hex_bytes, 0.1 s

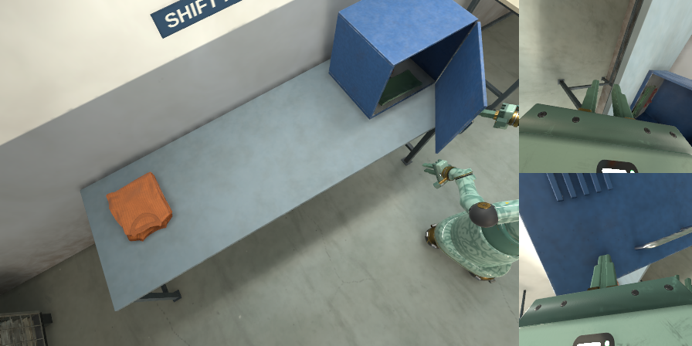R 869 1184 752, -77 34 54, 27 94 -20, 0. L 722 1451 599, -35 75 56, -41 -66 63, 24. Base. Camera 1547, -10 92 39, 99 11 0

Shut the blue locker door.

800800800800800800FFF800800800800800800C7082F821800
